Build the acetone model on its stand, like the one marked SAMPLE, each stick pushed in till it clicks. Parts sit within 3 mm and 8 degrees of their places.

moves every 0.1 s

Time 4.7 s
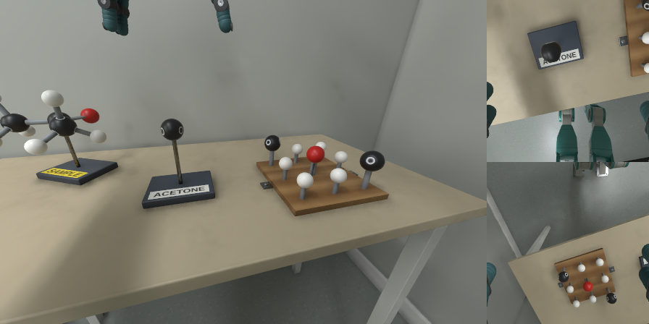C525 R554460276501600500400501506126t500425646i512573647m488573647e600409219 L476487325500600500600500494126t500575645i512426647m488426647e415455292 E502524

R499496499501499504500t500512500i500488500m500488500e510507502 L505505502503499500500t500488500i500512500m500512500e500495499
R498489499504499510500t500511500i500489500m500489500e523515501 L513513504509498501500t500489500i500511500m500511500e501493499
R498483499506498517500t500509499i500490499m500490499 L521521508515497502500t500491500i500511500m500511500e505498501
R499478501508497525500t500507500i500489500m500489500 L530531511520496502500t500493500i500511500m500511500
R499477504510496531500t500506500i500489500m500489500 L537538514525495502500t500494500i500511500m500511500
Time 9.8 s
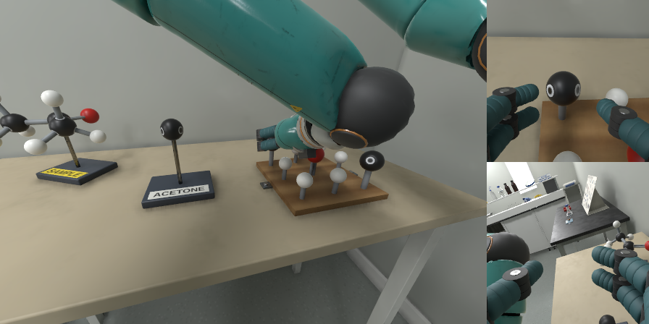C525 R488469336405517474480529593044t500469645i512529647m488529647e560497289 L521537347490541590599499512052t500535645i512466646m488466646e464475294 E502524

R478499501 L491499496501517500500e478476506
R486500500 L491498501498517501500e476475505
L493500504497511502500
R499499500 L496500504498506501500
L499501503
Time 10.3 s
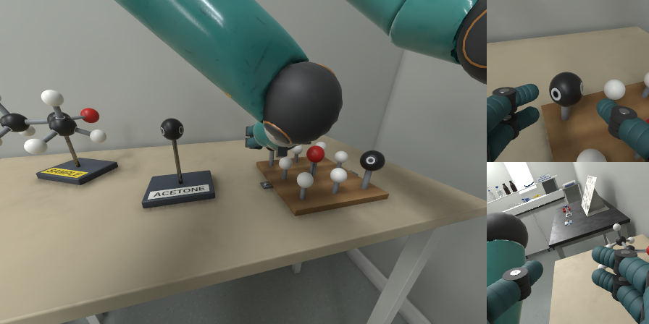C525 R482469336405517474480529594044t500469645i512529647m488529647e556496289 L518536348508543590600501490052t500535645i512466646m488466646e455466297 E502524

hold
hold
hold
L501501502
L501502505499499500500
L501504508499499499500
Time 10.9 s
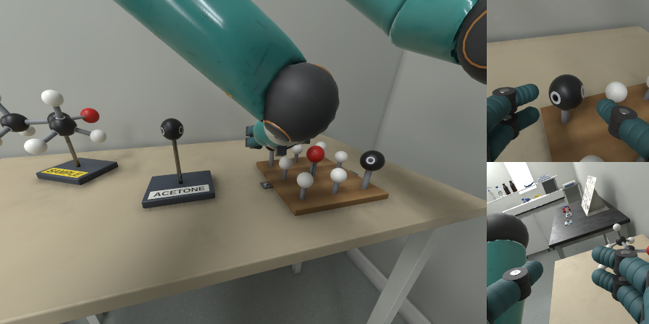C525 R483469336405517474480529594044t500469645i512529647m488529647e556496289 L519537349508544590600501491052t500535645i512466646m488466646e454466297 E502524

L501505511
L501506513
L501506512t500496500i500504500m500504500
L501505509t500495500i500505500m500505500
L501503506
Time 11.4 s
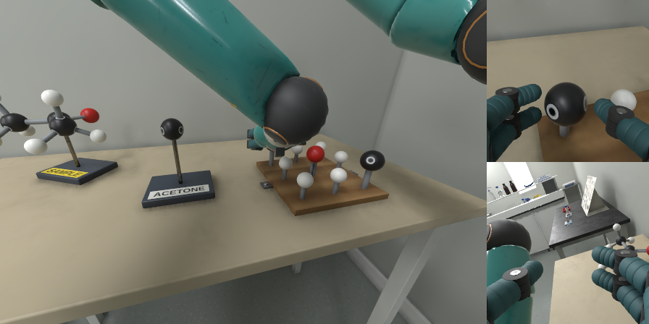C525 R483469336405517474480529594044t500469645i512529647m488529647e556496289 L519540355508544589600500492047t500532645i512469647m488469647e455469297 E502524

Lt500495500i500505500m500505500
Lt500495500i500505500m500505500
Lt500495500i500505500m500505500
Lt500495500i500505500m500505500
Lt500498500i500501500m500505500
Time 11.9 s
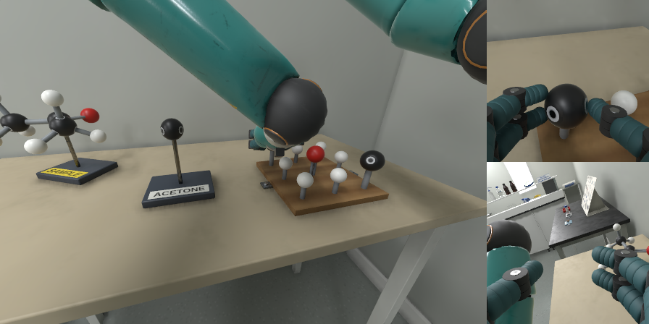C525 R483469336405517474480529594044t500469645i512529647m488529647e556496289 L519540356508544590600500491034t500526646i512475647m488475647e455470297 E502524

Lt500499500m500501500
Rt500504500i500495500m500495500 Lt500491497i500507498m500506498
Rt500512500i500487500m500487500 L500498500t500483494i500513496m500512496
L500495500
Rt500512500i500489499m500489499 L500488500
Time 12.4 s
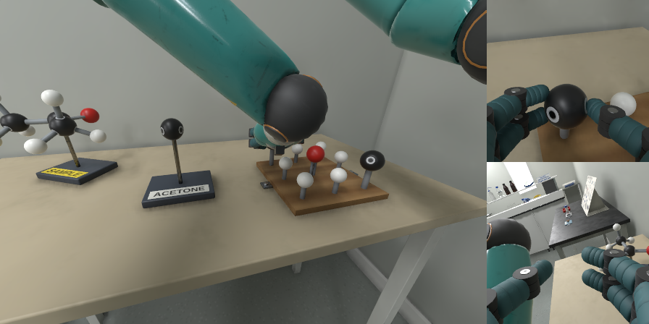C525 R483469336405517474480529594026t500478645i512520647m488520647e556496289 L519539355508544589600500491031t500524645i512476646m488476646e455469297 E502524

Rt500505500 L499482500
Ri500499500m500499500 L498478499499499499500
Rt500507497i500493498m500493498 L495478496497496497500
Rt500502500i500499500m500499500 L488482490494491492500
Rt500508497i500494498m500494498 L480488482490485486500
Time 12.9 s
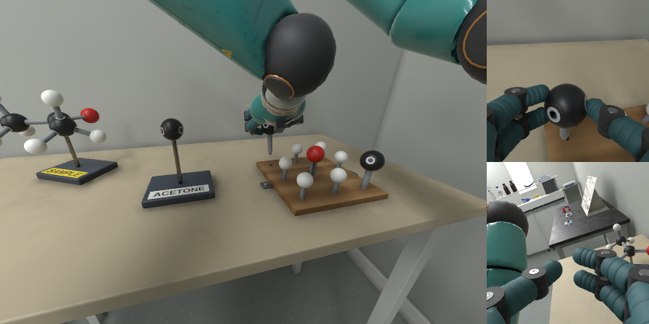C525 R483469336405517474480529594009t500486644i512513646m488513646e556496289 L515528352504549587600491501031t500524645i512476646m488476646e450462297 E502524

R499503502499500500500t500497501i500502501m500502501 L472491474486480480500e472491500
R498507504t500498501 L466492468482475476500t500485495i500512497m500512497e464491499
R497518508 L464493466479473475500t500483494i500514496m500514496
R497531514 L465495465477472475500t500481493i500516495m500516495
R503542520 L466494466476472475500t500480492
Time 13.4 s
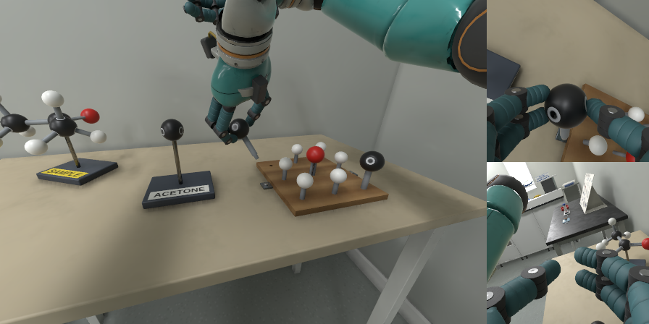C525 R482477340405517474480530593012t500485645i512514647m488514647e555497289 L499526336496575566580463547030t500524645i512476646m488477646e431459296 E502524

R510549522 L466495467475472475500i500516495
R516556516 L466496469474472475500
R516558505 L466496471473472476500e446503480
R510560493 L466497473473472476500e448505476
R500557483 L466498476473471477500e447507471
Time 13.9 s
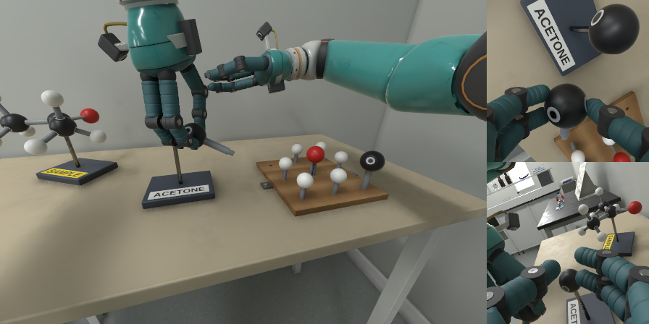C525 R488509343405517474479530593012t500485645i512514647m488514647e556503286 L480523318514597521521476595030t500524645i512476646m488477646e402461288 E502524

R492549480 L464500479472470477500e450509467
R488536482 L463500483472470477500e453509463
R488523487 L462502488472470478500e457509461
R491513493 L461503493472469479500
R494505497 L460504498472469480500
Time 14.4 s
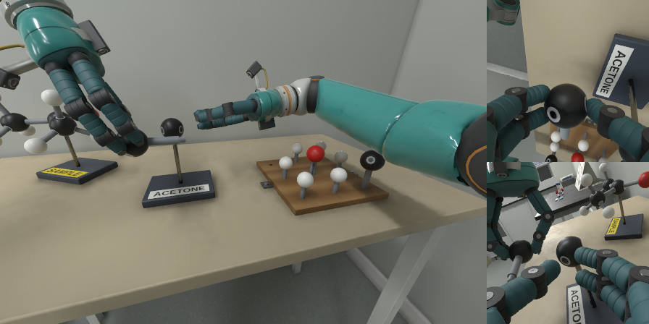C525 R483523336405517474479530593012t500485645i512514647m488514647e556518279 L460523310549586490466530589030t500524645i512476646m488477646e378465268 E502524

L460505502473470482500
R499501500500501500500 L465505508477473485500
R500500500 L474504511483478488500
R501500500500500500500 L487503510489486493500
L496502507494493497500
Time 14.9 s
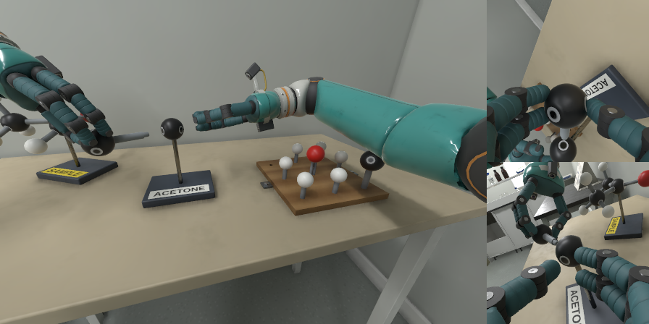C525 R483524336405517474480530593012t500485645i512514647m488514647e555519279 L447525315571569488447564556030t500524645i512476646m488477646e370468258 E502524

L501501504498498499500
hold
hold
hold
R499500500 L504499502502500502500
R498501500 L507497504504501503500
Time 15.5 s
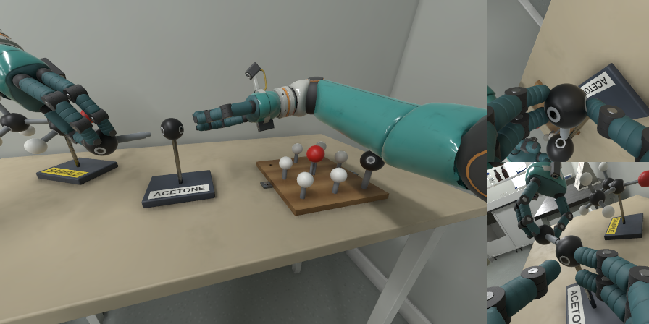C525 R483524336405517474480530593012t500485645i512514647m488514647e555519279 L448525315572569488447565555030t500524645i512476646m488477646e371469259 E502524

R495503499 L508497504505501503500
R493505498 L506498504504501502500
R491504497 L505500503
R491503497 L504500504501500501500
R491502498 L504500504
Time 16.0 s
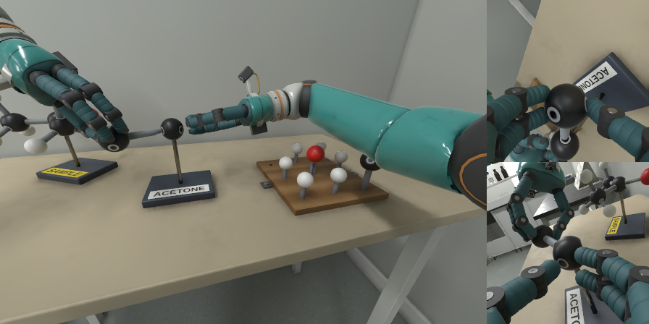C525 R479525335405517474480530593012t500485645i512514647m488514647e553519278 L451524318568572492445559559030t500524645i512476646m488477646e372469261 E502524

R492501498 L504500504
R494501498 L504500504
R496501499 L504499504
hold
hold
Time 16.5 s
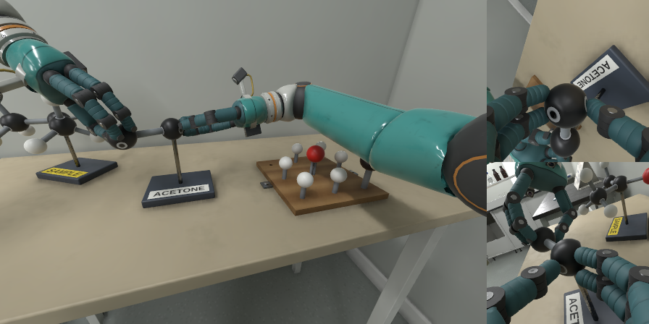C525 R476526335405517474480530593013t500485645i512514647m488514647e552519278 L453524319568573492445559559030t500524645i512476646m488477646e373469263 E502524

hold
hold
R498500498 L502500502t500476491i500520494m500520493
R496500496m500499500 L505500504t500467484i500527490m500527489
R494500494 L506500506t500466483i500528489m500528488
R492500493 L508499508t500466482i500529488m500528488
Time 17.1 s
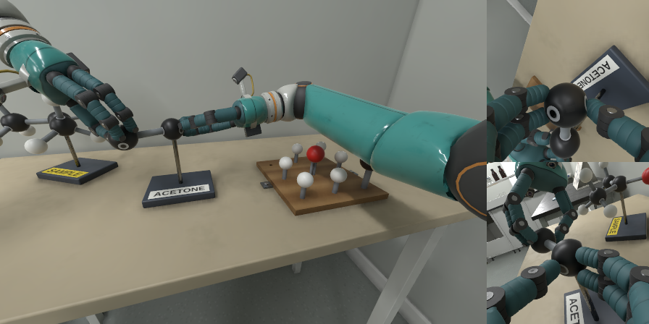C525 R476526335405517475481530594014t500485645i512515647m488516647e552521277 L454524320568573491445559559029t500523645i512476646m488477646e374470264 E502524

R491500492 L509499509
R490500492i500498500m500496500 L510499510
R489501492i500497500
Ri500496500m500494499
Ri500495500m500492499 L509498510
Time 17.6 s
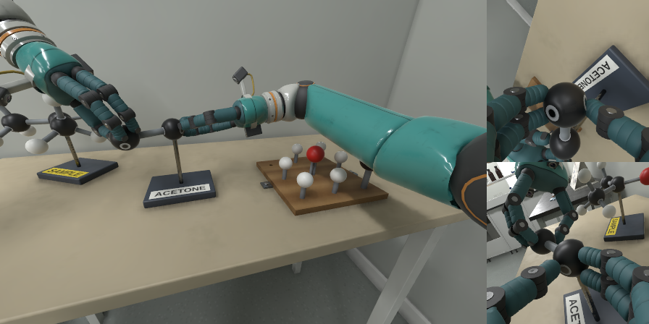C525 R476526334404518477483529594017t500485645i512517647m488519647e553522276 L454525320567573490445559559029t500522644i512475646m488477646e374470265 E502524

Ri500494500m500491499
hold
R490501492t500496500i500497499m500494498 L508498509
R492501495 L505498506
R495501497 L502498503
R498500500i500498500 L499498501
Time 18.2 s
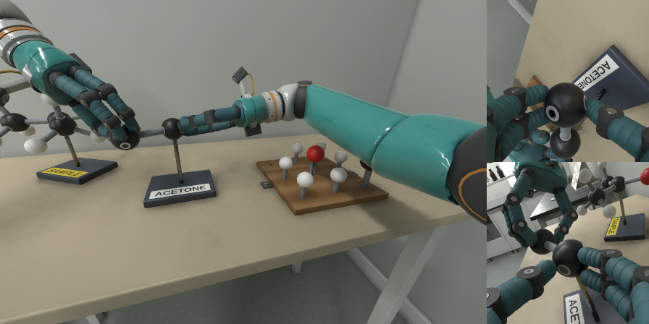C525 R476526334405517476482529594020t500481645i512517646m488518647e553521277 L454524320568573491445559559029t500522644i512476646m488477646e374470264 E502524

R502500501m500494498 L497498499
R504499502 L497499498
R506499502i500501500m500498499 L497499497
Ri500502500m500503501
Rm500505501 L497499497
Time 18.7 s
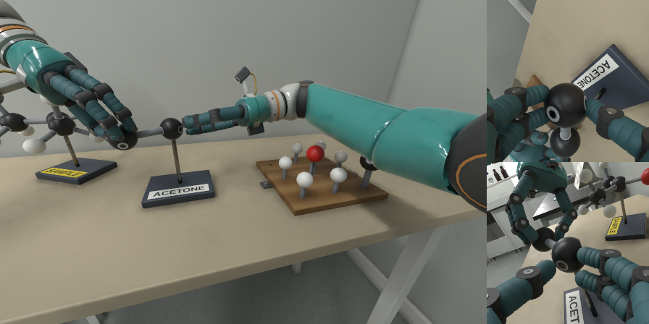C525 R478525335405517474480530593017t500481645i512516646m488514645e553519278 L453524319568572492445559559029t500522644i512476646m488477646e373469262 E502524

Ri500502500
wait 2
Lt500467483i500527489m500527489
Lt500483494i500514496m500513496
Lt500501500i500500501m500500501
Lt500502500i500499500m500499500
Lt500502500i500497500m500497500
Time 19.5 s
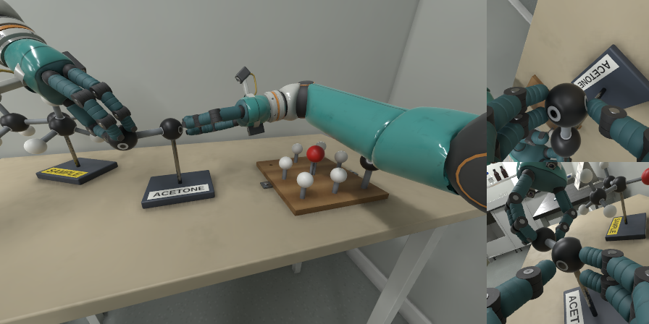C525 R478526335405517474480530593021t500481645i512518647m488518646e553519278 L453524319568572492445559559034t500526645i512475647m488475647e373469262 E502524

Lm500498499
hold
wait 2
R501500500 L499499500t500507500i500494500m500493500
R502499500 L498498500t500508501
R506498502 L495495501t500508501
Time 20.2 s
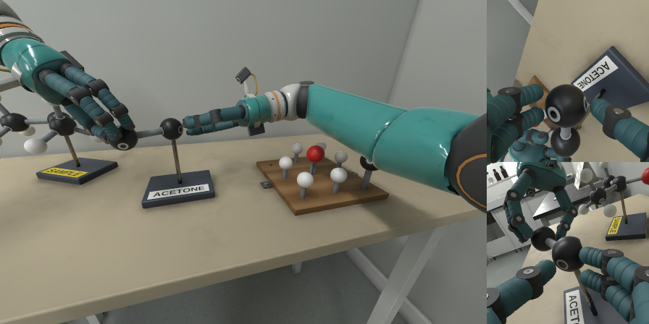C525 R478526335405517474480530593021t500481645i512518647m488518646e553519278 L452524319568573492445559559044t500530645i512469647m488469646e373469262 E502524

R512498504t500499500i500501500m500502500 L492491501i500497500
R516498504500501500500t500490500i500510500m500510500 L490487502501501500500
R519498502501502500500t500484500i500516500m500516500 L490485504503502500500t500499500i500501500m500500501
R523500499502505499500i500514500 L494481507508508499500t500490500i500510500m500509501
R529502494503510498500t500492500 L500477511516514499500t500488500i500512500m500511500
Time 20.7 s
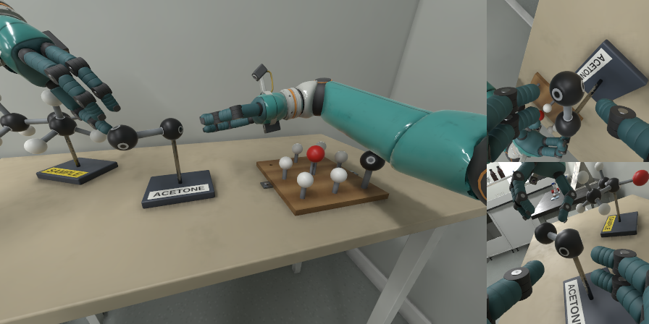C525 R487525336404518478484528595046t500468645i512531647m488531646e559522276 L448517321568572493449555565047t500532646i512469647m488468647e372467260 E502524

R536504488504515497500 L505475515523522498500t500488500i500512500m500512500
R542504483505518497500 L509475517527528498500t500488500i500512500m500513500e509499513
R547504479505520497500 L510478519530533497500t500493498i500506499m500506499
R550503476506521498500 L511483519531537495500t500498500i500502500m500502500
R553502475506522498500 L511490518532541493500t500496499i500503499m500504499
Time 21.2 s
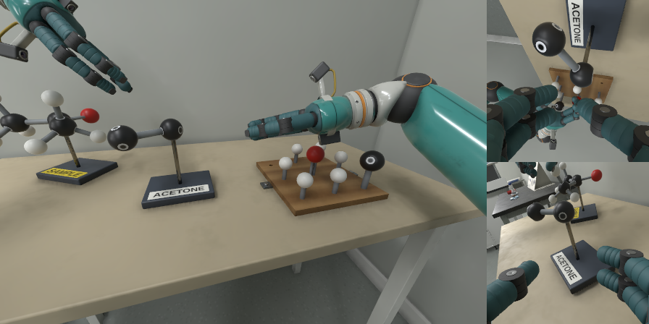C525 R507527329403524509514521597052t500465645i512534647m488534646e577543252 L452506329569572493490520597017t500517645i512483646m488483646e377468268 E502524

R554501475506522498500 L510497516531543491500t500483493i500513495m500514495
R554501475506522497500 L508504514530543490500t500499500i500501500m500501500
R554502476505522498500e514515441 L507510513529542488500t500489496i500509497m500509497
R554503478505523498500e506512441 L505513512529542486500t500508504i500496503m500496503
R554506482505524498500e500509442 L503518511528541484500m500497502
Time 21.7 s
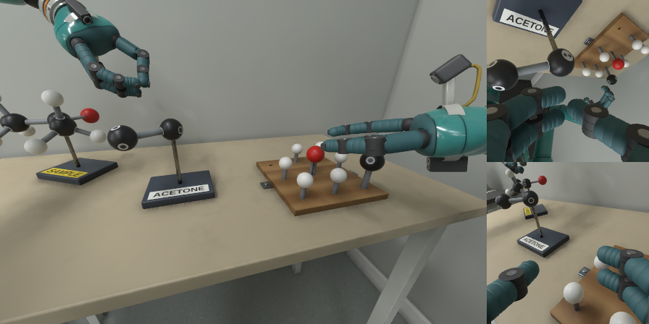C525 R540528315420525554558509581052t500465645i512534647m488534646e587552220 L456507337572565474563457565000t500508642i512490644m488491644e392479282 E502524

R553509487505525498500e493507446 L503520509525538483500
R549514495505527498500 L503520507521532485500
R540518504504526499500 L503517504516523488500i500499500
R527519512503521499500 L503512501510514492500
R515518516502515499500 L503507499505507496500
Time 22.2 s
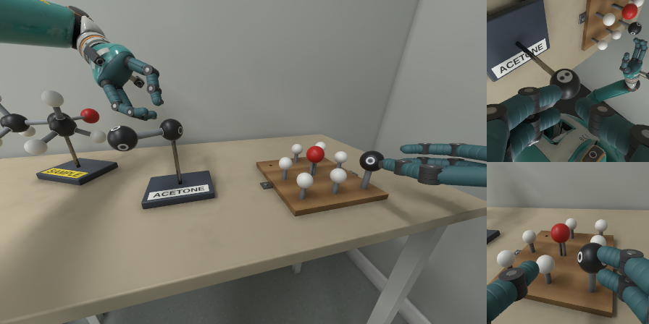C525 R563535314450522584586502551052t500465645i512534647m488534646e577556199 L458516340570558458568427513012t500515645i512486647m488486647e407485290 E502524

R505512515501509499500 L502504499
R500506510500504500500
R499502505500502500500
R500501502
hold
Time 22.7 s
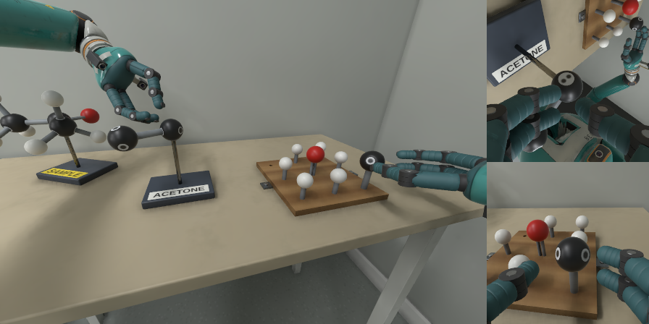C525 R565539320461521590592500540052t500465645i512534647m488534646e572557200 L459517339570558457567426508012t500515645i512486647m488486647e407486290 E502524

hold
R500501502
R499502505
R498503509
R497503511
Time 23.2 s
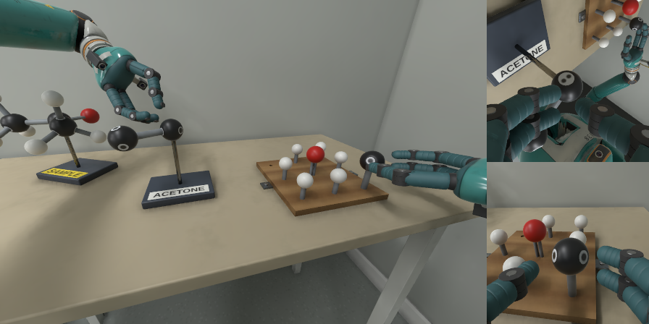C525 R565540322461521590592500540052t500465645i512534647m488534646e572557202 L459517339570558457567426508012t500515645i512486647m488486647e407486290 E502524

R495503512
R495503512t500504500i500496500m500496500
R496502510t500505500i500495500m500495500
R498501506t500505500i500495500
Rt500505500i500495500m500495500
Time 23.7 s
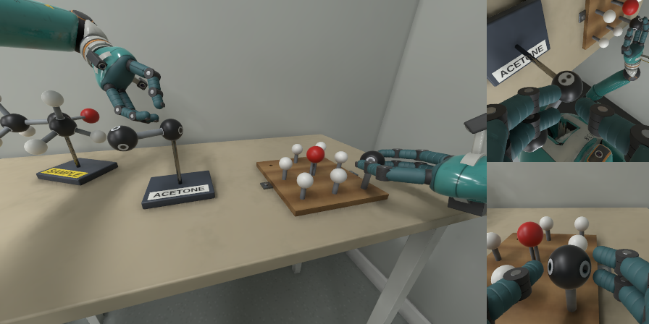C525 R563541327461521590592500540043t500470645i512530647m488530646e571557207 L459517339570558457567426508012t500515645i512486647m488486647e407486290 E502524

Rt500505500i500495500m500495500
R500500500t500505500i500495500
Rt500505500i500495500m500495500
Rt500502500i500495500m500496500
Rt500501500i500499500m500500501
Rt500509497i500494498m500495498
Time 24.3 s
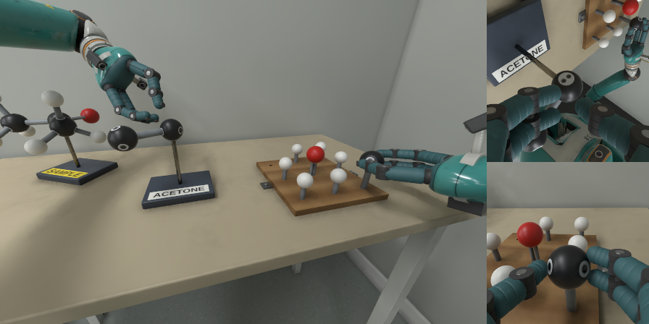C525 R563541327461521590592500540034t500474646i512525647m488525647e571557207 L459517339570558457567426508012t500515645i512486647m488486647e407486290 E502524

R500498500t500517494i500488496m500489496
R500495500t500523491i500483494m500484494
R500488500t500521492
R499482500t500521492i500483494m500484495
R499479500501498499500
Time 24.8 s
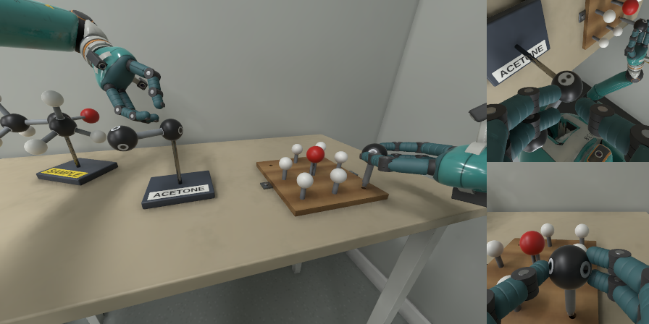C525 R563537327461521590592500540031t500476645i512524646m488524646e572557209 L459517339570558457567426508012t500515645i512486647m488486647e407486290 E502524

R499479499503496498500e507499509
R497484499508491496500
R494491499513485494500
R493496498519479490500
R493498498524475486500e529491510
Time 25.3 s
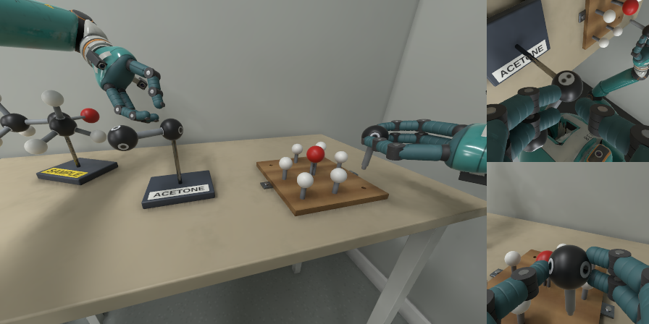C525 R560529326444510582580482557031t500476645i512524646m488524646e583555211 L459517339570558457567426508012t500515645i512486647m488486647e407486290 E502524

R494498499528474482500e520491520
R494497499531475479500e515490528
R495497499532476476500 L500500500
R496499500532478474500
R496499500533480472500
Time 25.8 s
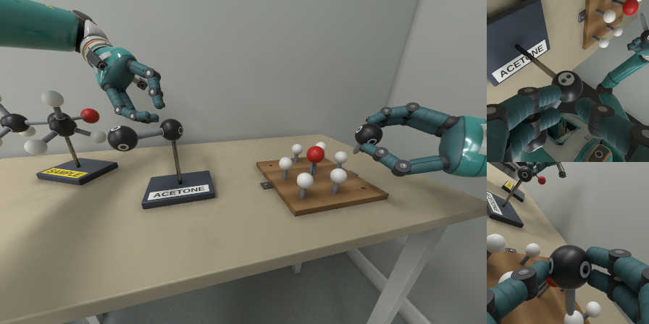C525 R556529325414504551531425558031t500476645i512524646m488524646e592549225 L459517339570558457567426508012t500515645i512486647m488486647e407486290 E502524

R495498500534482471500
R495499500535484470500
R495499500534486469500
R494499500534487468500
R493499500533488467500
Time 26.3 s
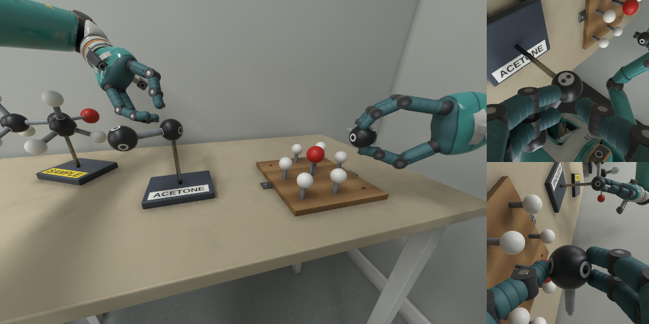C525 R554529325411530534469405502031t500476645i512524646m488524646e600541236 L459517339570558457567426508012t500515645i512486647m488486647e407486290 E502524

R491500500532490466500
R490500499532491466500
R487500499531492466500
R485500499530493466500
R481500499529494466500e505494504
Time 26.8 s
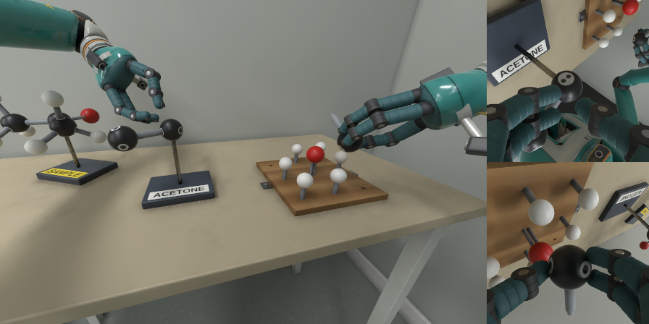C525 R548529325434559547425457450031t500476645i512524646m488524646e607535238 L459517339570558457567426508012t500515645i512486647m488486647e407486290 E502524

R478500498528494465500e501495508
R473500498527495464500e497495515
R469500498525496464500e491494521
R464500498524496463500e481495529
R459498499524496463500e470496535
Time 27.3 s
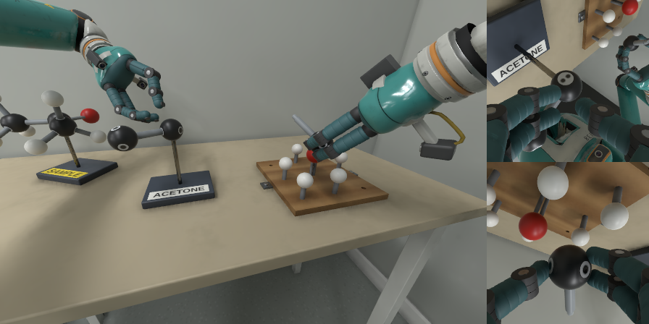C525 R534529325471563572429537440031t500476645i512524646m488524646e603533248 L459517339570558458567426508012t500515645i512486647m488486647e407485290 E502524

R454499498522497464500e459497540
R449498497520498466500
R445497497518498468500
R445496497515498470500
R451497497512498476500
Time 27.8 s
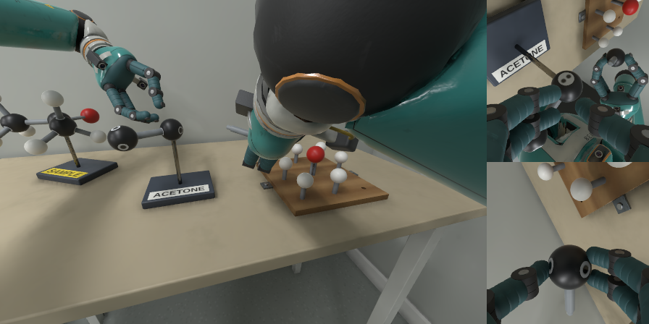C525 R510528324499544590468585458031t500476645i512524646m488524646e576528269 L459517339570558457567426508012t500515645i512486647m488486647e407486290 E502524

R458498498508497483500
R471499500504498490500
R483499501502499495500
R492500501
hold
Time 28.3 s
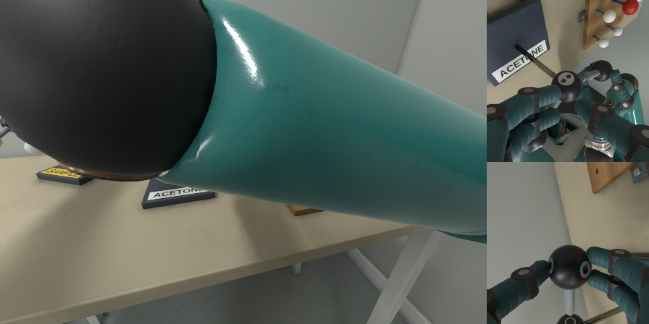C525 R493526324506533594490594467031t500476645i512524646m488524646e562525274 L459517339570558457567426508012t500515645i512486647m488486647e407486290 E502524

hold
hold
R497499502501498498500 L501501499
R493497503502497496500 L503502498
R493498503502498497500 L506503497
R494499502 L508505496
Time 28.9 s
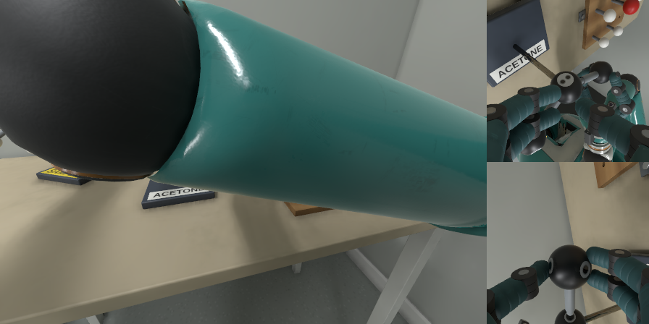C525 R491526325505531595495595469031t500476645i512524646m488524646e561523275 L460518338570558457567426508012t500515645i512486647m488486647e406486290 E502524

R495500501 L509507495
R494500501 L508507495
R494500501 L506505496
R495499501 L503503498
R497499501
